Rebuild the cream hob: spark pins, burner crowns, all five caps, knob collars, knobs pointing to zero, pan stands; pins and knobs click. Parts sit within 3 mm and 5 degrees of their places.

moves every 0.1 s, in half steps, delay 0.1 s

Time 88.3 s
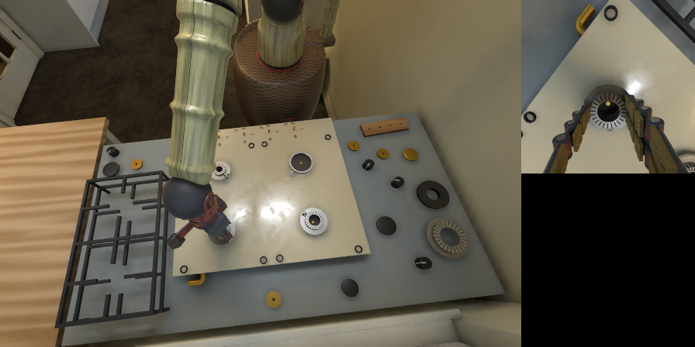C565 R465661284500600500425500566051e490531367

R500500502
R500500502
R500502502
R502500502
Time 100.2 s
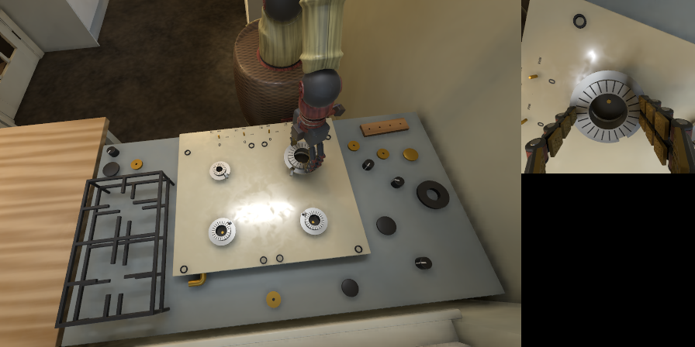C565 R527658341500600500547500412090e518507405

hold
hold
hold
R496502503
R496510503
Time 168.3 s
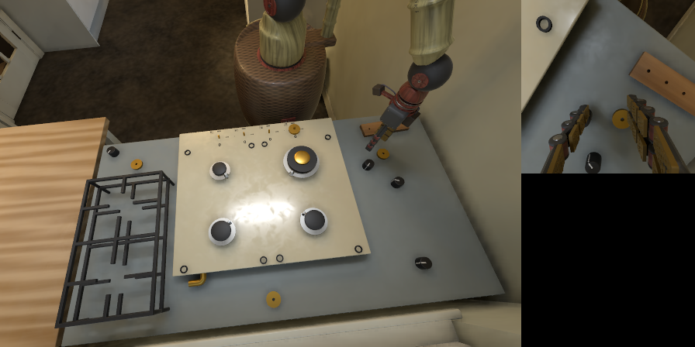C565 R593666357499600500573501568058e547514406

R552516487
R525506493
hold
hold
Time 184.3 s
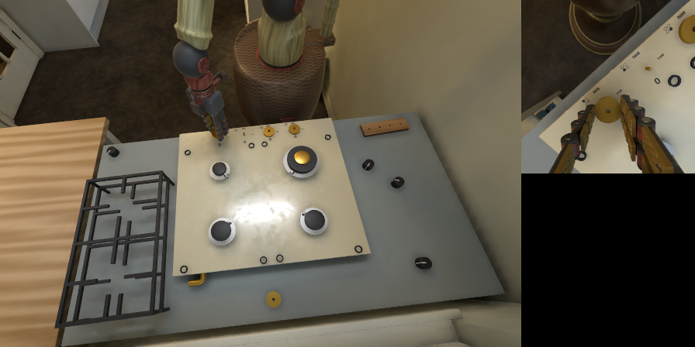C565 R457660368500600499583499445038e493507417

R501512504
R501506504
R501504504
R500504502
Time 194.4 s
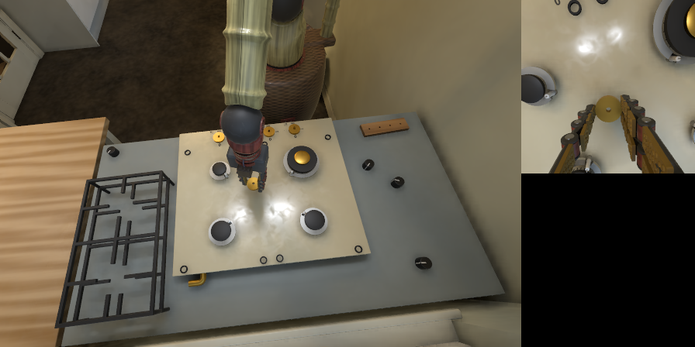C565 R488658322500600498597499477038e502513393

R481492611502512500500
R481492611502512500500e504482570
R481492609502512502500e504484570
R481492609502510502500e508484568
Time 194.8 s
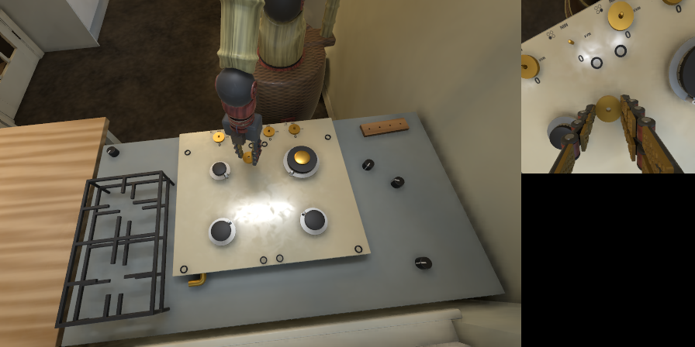C565 R484657344501600498595499469038e502507408

R482496605502508502500e507484560
R485504596502506500500e507490550
R488512569e501498526
R491516540
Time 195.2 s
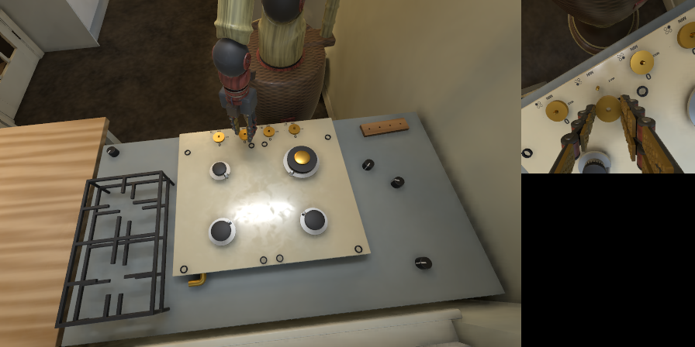C565 R480657365500600499593499463038e504504423

R495514517
hold
hold
hold
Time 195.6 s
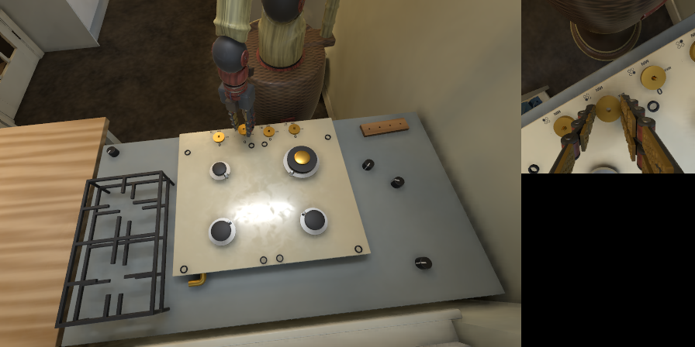C565 R479660371500600500593499462038e503504423

hold
R500496502
hold
R500498500
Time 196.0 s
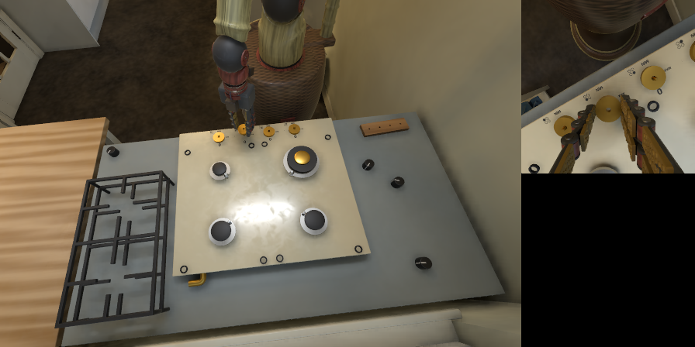C565 R479660371500600500593500462038e503504423

hold
hold
hold
R498504502
R496512503
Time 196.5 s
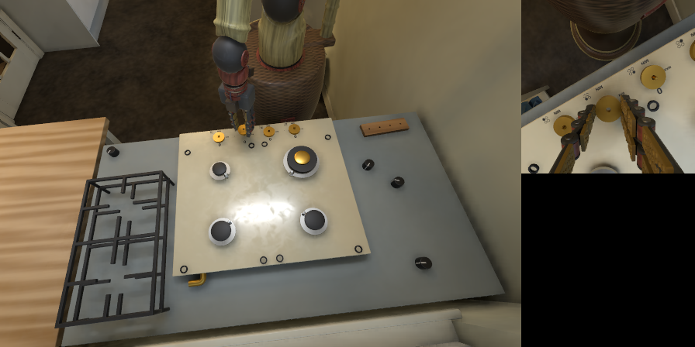C565 R479660370500600500593500463038e503504423

R496512503
R498508502
R500504502
R501506504
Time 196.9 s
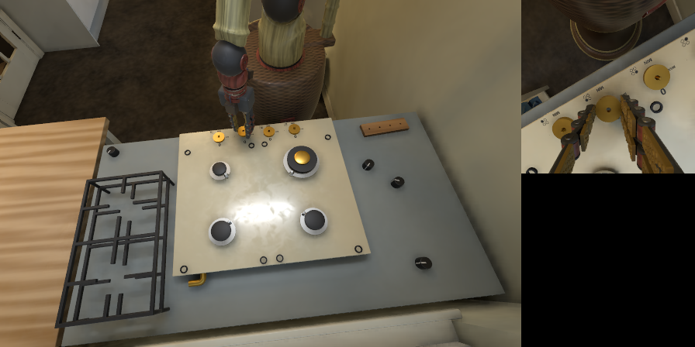C565 R478662370500600500593499462038e502505421

hold
R500500502
hold
hold
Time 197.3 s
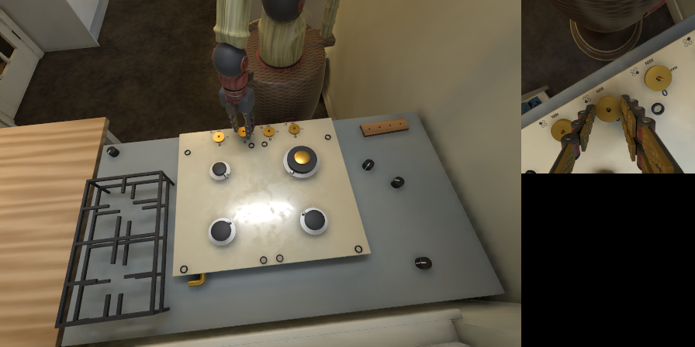C565 R478664370500600500593500462038e502506420

R500506502
R500514502
R500516502
R500512500
hold
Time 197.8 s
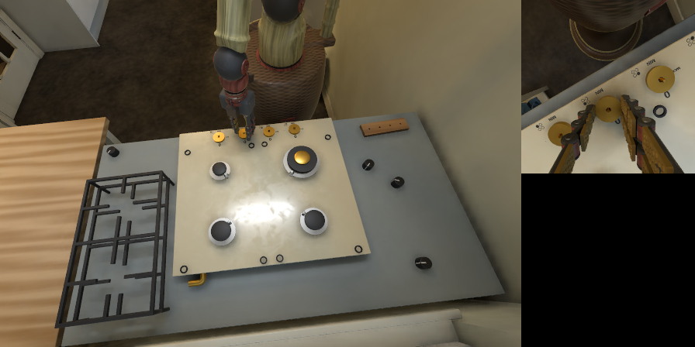C565 R479666370500600500593500462038e500507418

hold
R501498504
hold
hold
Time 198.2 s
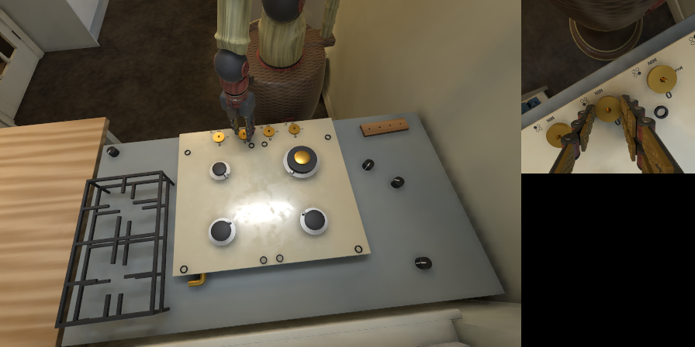C565 R479667370500600500593500462038e500508417

hold
hold
R500500502
hold
hold
R500500502500500500515
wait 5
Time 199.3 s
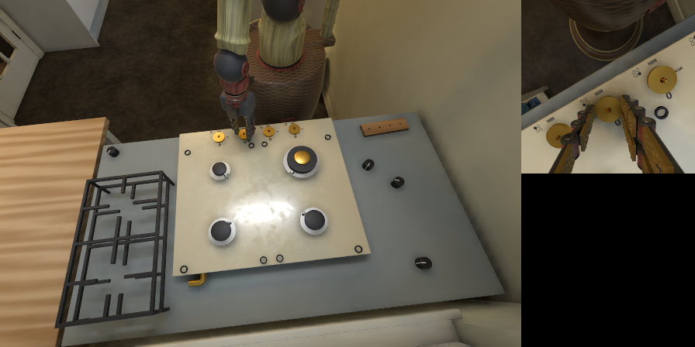C565 R479667370500600500593500462041e500508417

hold
hold
hold
hold
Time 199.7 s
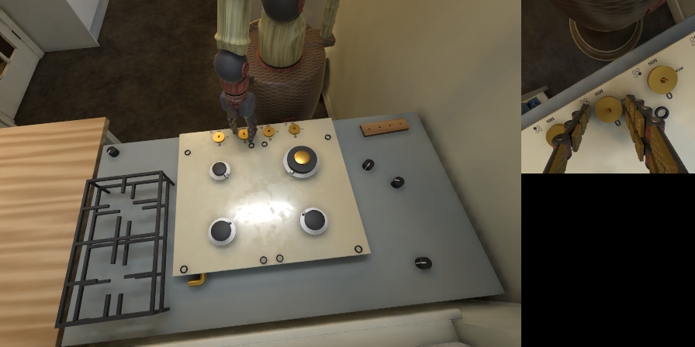C565 R479668370500600500593500462053e500508417

R500480502500500500497
R504462501
R524446496
R551444489500498500500
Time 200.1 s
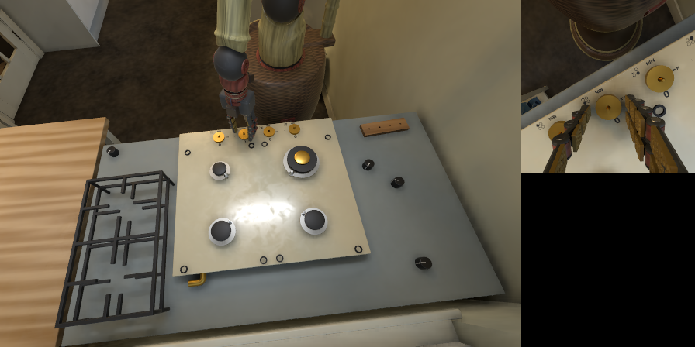C565 R479664370500600500593500463053e501506420

R578450480500496500500
R597464475500492500500
R609476475500492500500
R611480474500490498500
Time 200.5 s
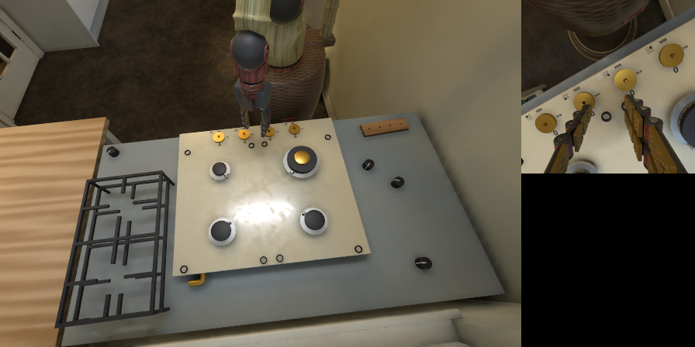C565 R490655367499600500593500464050e509502427

R611482474499490496500
R609484475499490496500
R609488475501492496500
R611492472501492496500
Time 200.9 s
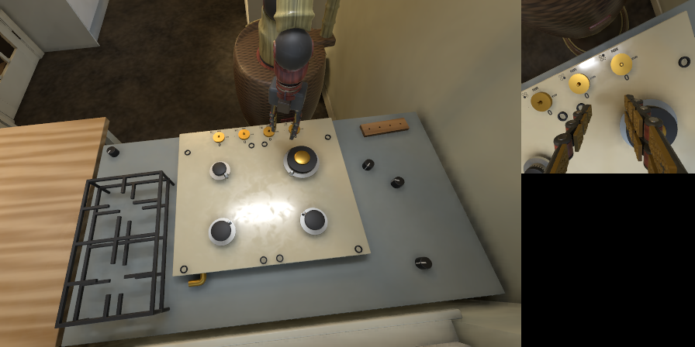C565 R515651361498600499596501471050e514501427

R611496472499490496500
R611500474499490496500
R609508475499490496500
R607518475499492496500
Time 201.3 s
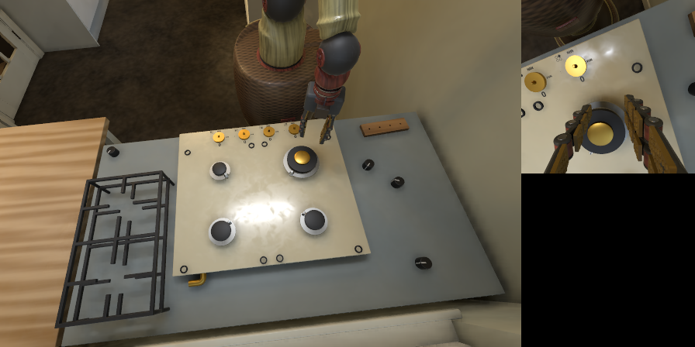C565 R538650355499600500597501478050e520502421

R607526473499492496500
R605532473499492496500
R603534476500490498500
R601536476500490498500
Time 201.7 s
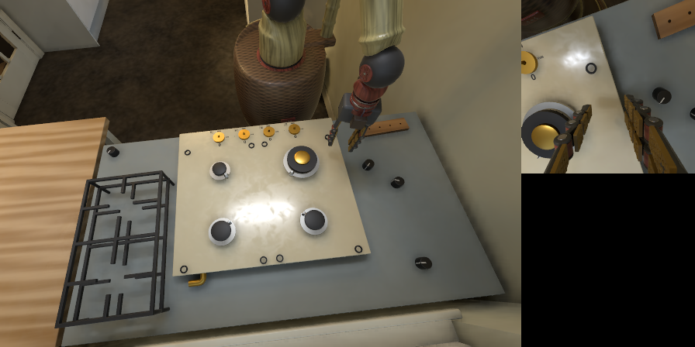C565 R560655350499600500599501483050e530507410

R597538477499492496500
R588540478499494496500
R566534484
R545524490
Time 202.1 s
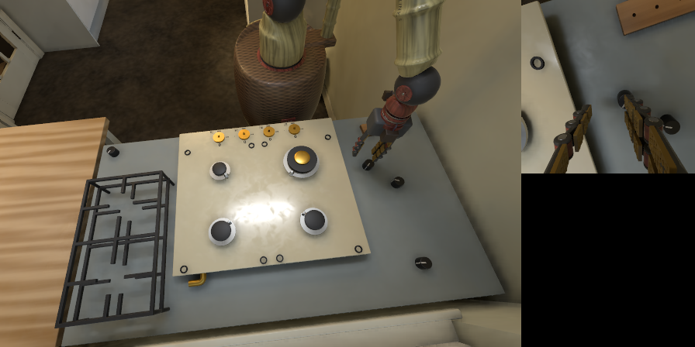C565 R580663344499600500599501489050e542514400

R522512496
hold
hold
hold
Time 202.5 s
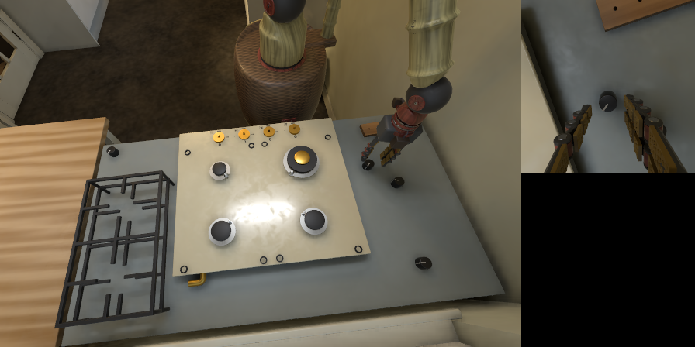C565 R587667343499600500599500490050e547517397

hold
hold
hold
R498496500
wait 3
R496508503
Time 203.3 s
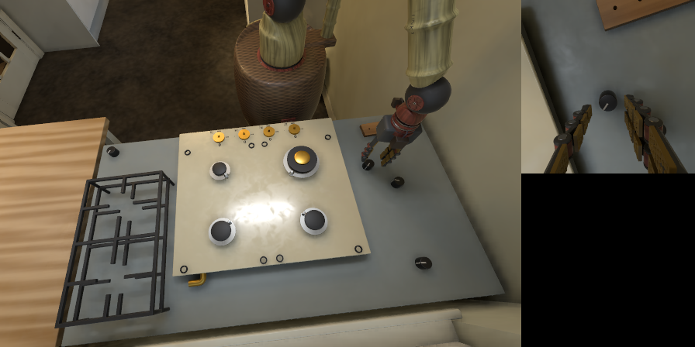C565 R587667343500600500599500490050e547518397

R497520505
R497532505
R498532502
R498528502
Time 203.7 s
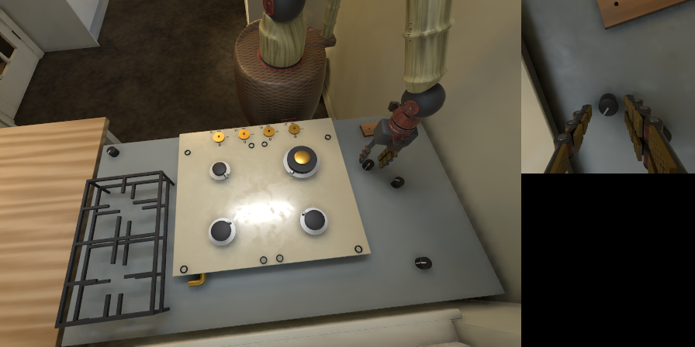C565 R586671343500600500599500490050e548520396

R498520502500500500471
R496512503
hold
R498500502
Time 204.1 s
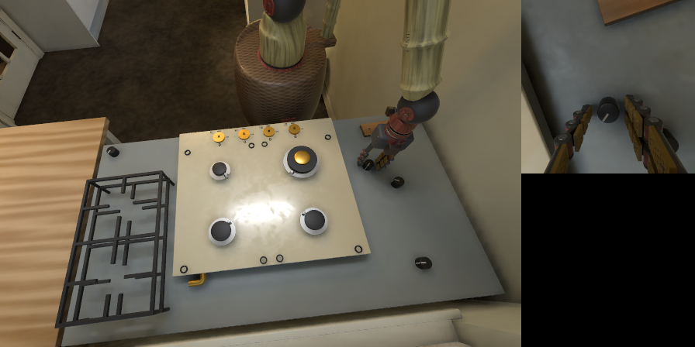C565 R587677343500600500599500490048e550523393

R498498502
hold
hold
hold
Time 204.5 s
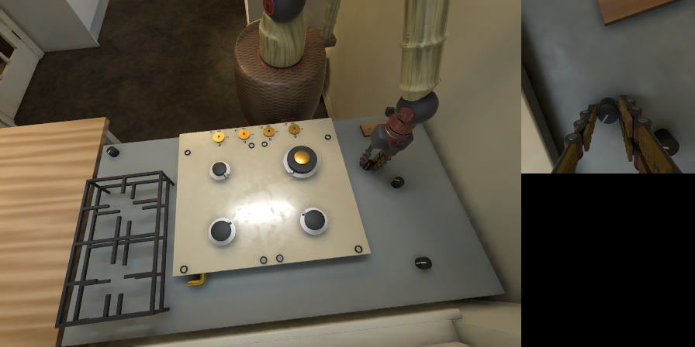C565 R587677343500600500599500490032e550523393

hold
R496480501
R491462504500498500500
R472442515500492498500
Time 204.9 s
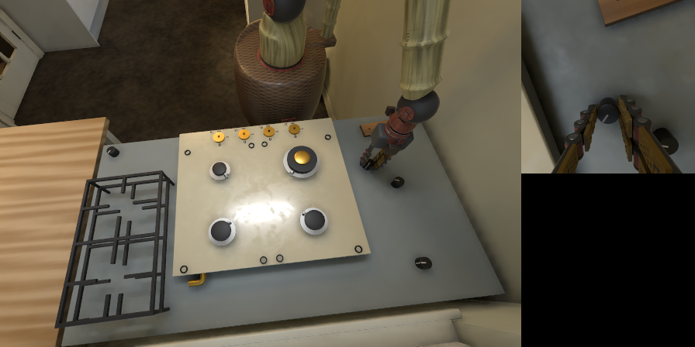C565 R586675343500600500599500490031e550522393

R448434529500486500500
R431436537500476500500
R422448540500466502500
R414464544502462502500
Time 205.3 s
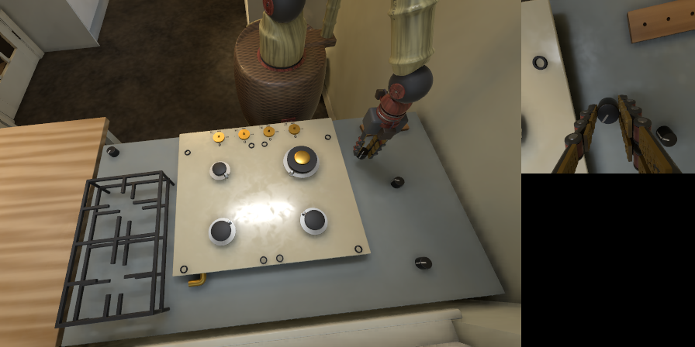C565 R578664348501600499600499500031e541513403

R412472544500462502500
R411480546500462502500
R409484547500462502500
R407488549502462502500
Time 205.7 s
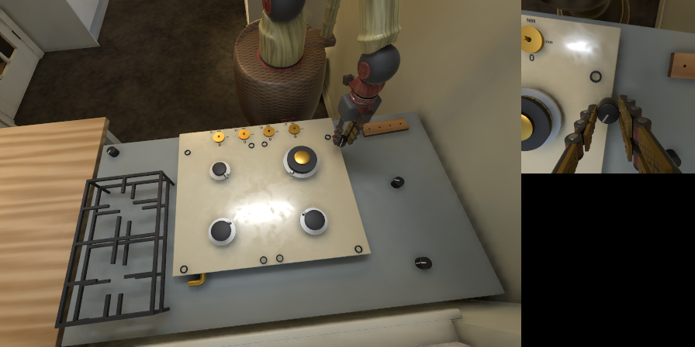C565 R558658358501600499596499529031e529506413

R407488549500462502500
R407488549500460502500
R407490547500462502500
R409494547501466504500
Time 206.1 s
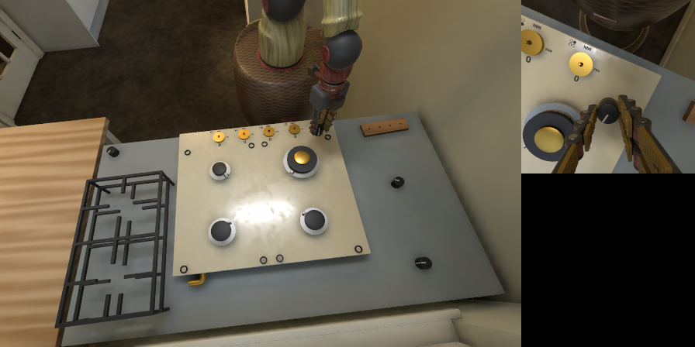C565 R540656368501600499584499554031e520503424

R416498543501472504500
R439508531501482504500
R461516519
R481514509
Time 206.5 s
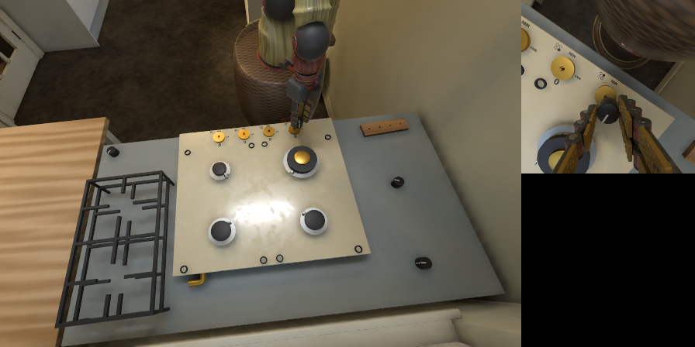C565 R525657375501600500574500567031e515501432

hold
hold
hold
hold
